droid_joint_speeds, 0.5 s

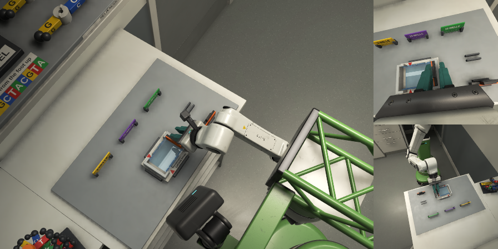R joints 111 32 -102 136 -153 82 13, 724 -70 107, 66 0 -75, 0 -100 0, 20. Torso joints 553. Base. Camera 439 283 1303, 21 -31 -93, -83 -55 -1

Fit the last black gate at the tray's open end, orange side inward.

[0.40, 0.33, 0.05, -0.07, 0.52, -0.22, -0.28, 0.49, 0.003, 0.000, 0.000, 0.000]
